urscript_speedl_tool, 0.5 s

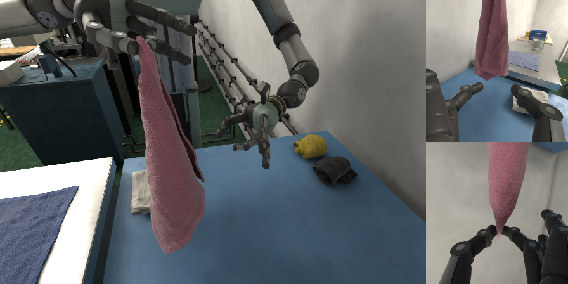R -104 77 309, 59 21 -78, 77 16 62, 0, tips 0 -8 145, 23 78 145, 0 10 147, -23 78 145. L 34 319 413, -76 18 -62, -63 4 78, 45, tips 0 32 145, 23 -98 133, 0 -31 147, -23 -102 129. Base. Camera 1378, -1 62 78, 100 2 0

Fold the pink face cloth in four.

speedl(in_tool([0.000, 0.000, 0.000, 0.00, 0.00, 0.00]), a=5) # right
rq_move(255) # right
set_thumb([0.000, 0.000, 0.000]) # right
set_index([0.000, 0.000, 0.000]) # right
set_middle([0.000, 0.000, 0.000]) # right
set_ring([0.000, 0.000, 0.000]) # right
speedl(in_tool([0.000, 0.000, 0.000, 0.00, 0.00, 0.00]), a=5) # left
rq_move(164) # left
set_thumb([0.000, 0.000, 0.000]) # left
set_index([0.000, 0.000, 0.000]) # left
set_middle([0.000, 0.000, 0.000]) # left
set_ring([0.000, 0.000, 0.000]) # left
set_base([0.000, 0.000, 0.000])
